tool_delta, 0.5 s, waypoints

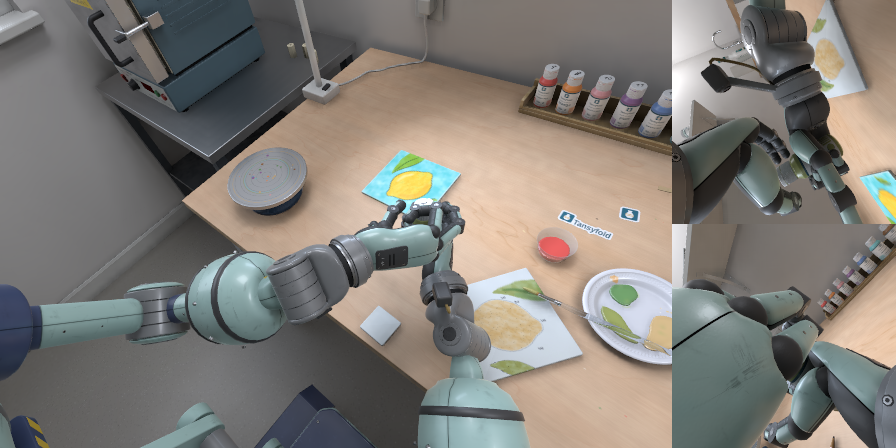R 7 469 377, -72 -1 69, 69 0 72, 12, tips 15 8 124, 20 35 73, 6 34 72, -9 30 67. L 48 425 337, 32 24 92, -94 0 33, 48, tips 15 -15 124, 24 -78 125, 7 -78 125, -10 -40 66. Camera 1354, -14 78 61, 98 18 0

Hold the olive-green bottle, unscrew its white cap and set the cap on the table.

R499500500500499500503t500500500i500502494m501502496r500504494 L499500500514529512501t500500500i500500500m500500500r500500500
